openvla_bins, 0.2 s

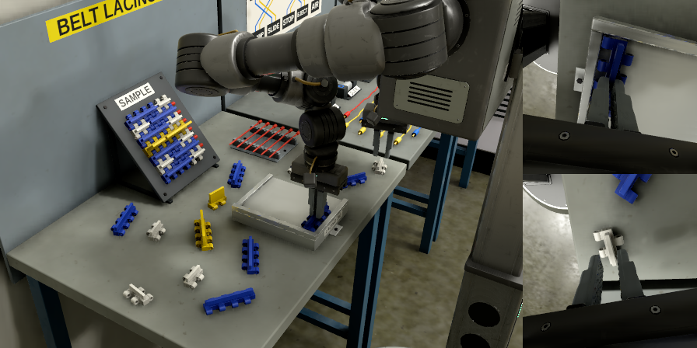R 308 -57 1499, 0 84 54, -93 -19 30, 19. L 121 80 1280, 0 84 54, -85 -29 44, 5. Base. Camera 815, 0 -84 -54

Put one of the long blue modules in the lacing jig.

127 139 135 128 127 128 43 128 128 128 128 128 128 0 128 128 128
